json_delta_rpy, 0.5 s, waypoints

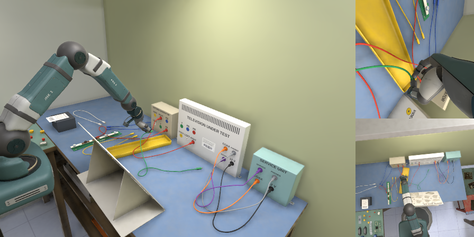R 678 91 102, 49 -51 -71, 30 86 -41, 0, tips 17 35 106, 21 55 109, 6 45 63. Base. Camera 13 -795 720, 63 64 -43, 73 -68 5

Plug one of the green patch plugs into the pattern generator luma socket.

{"arm": {"position": {"x": 38.2, "y": 106.4, "z": -10.8}, "rotation": {"roll": -7.3, "pitch": 4.7, "yaw": 18.4}, "thumb": {"thumb_x": 1.4, "thumb_y": 8.8, "thumb_z": -3.9}, "index": {"index_x": -0.7, "index_y": -9.4, "index_z": -5.1}, "middle": {"middle_x": 0.0, "middle_y": -0.2, "middle_z": 0.1}}}
